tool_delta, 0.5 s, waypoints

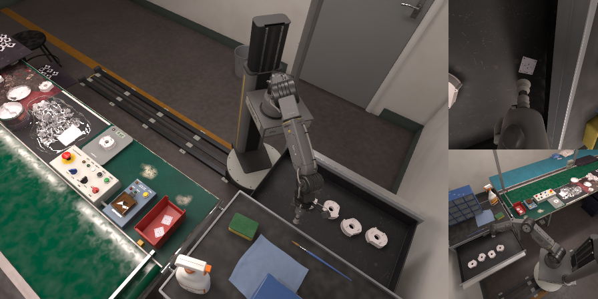R 320 1031 411, -8 93 -36, -42 -36 -83, 40. Base. Camera 1192, 3 80 59, 100 -4 0

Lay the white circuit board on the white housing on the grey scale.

R494504571516485497460 B500500500
